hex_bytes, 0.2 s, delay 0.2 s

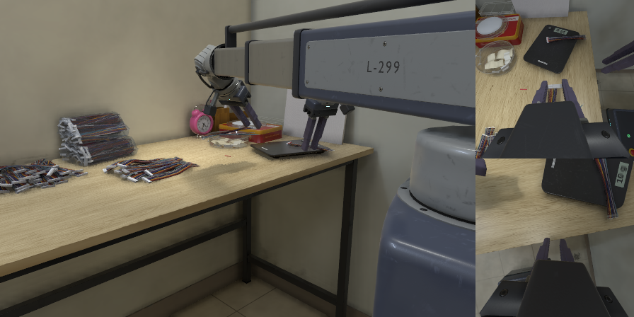R 196 233 1049, -16 94 30, 88 0 47, 20. L 39 180 1095, 44 72 54, 77 0 -63, 29. Camera 1040, 0 25 97, 100 0 0

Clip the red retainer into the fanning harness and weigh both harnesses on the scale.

9D17108AD8137B076ABF570E83373C6D37F1957FE8
